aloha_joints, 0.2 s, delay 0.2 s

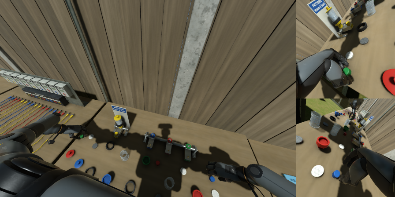R joints 0 82 -43 114 107 -35 -75, 344 -311 65, 0 0 -100, 20 98 0, 37, tips 17 20 124, 26 73 125, 6 74 124, -15 74 121. L joints 4 68 -29 42 136 -61 -107, 326 636 24, 0 1 -100, -73 69 1, 37, tips 17 -20 123, 26 -74 125, 6 -73 125, -15 -74 121. Torso joints 832. Base. Camera 130 24 772, 70 21 -68, 29 -96 0
[0.072, 1.192, -0.513, 0.732, 2.369, -1.066, -1.872, 0.38, 0.017, -0.020, 0.123, 0.026, -0.074, 0.125, 0.006, -0.073, 0.125, -0.015, -0.074, 0.121, 0.008, 1.436, -0.749, 1.985, 1.860, -0.616, -1.312, 0.38, 0.017, 0.020, 0.124, 0.026, 0.073, 0.125, 0.006, 0.074, 0.124, -0.015, 0.074, 0.121, 0.832, 0.000, 0.000, 0.000]

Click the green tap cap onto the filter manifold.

[0.082, 1.181, -0.513, 0.714, 2.360, -1.070, -1.877, 0.24, 0.017, -0.028, 0.123, 0.025, -0.065, 0.125, 0.006, -0.064, 0.125, -0.014, -0.065, 0.121, 0.009, 1.436, -0.749, 1.984, 1.859, -0.616, -1.312, 0.39, 0.017, 0.020, 0.124, 0.026, 0.074, 0.125, 0.006, 0.074, 0.124, -0.016, 0.075, 0.121, 0.832, 0.000, 0.000, 0.000]
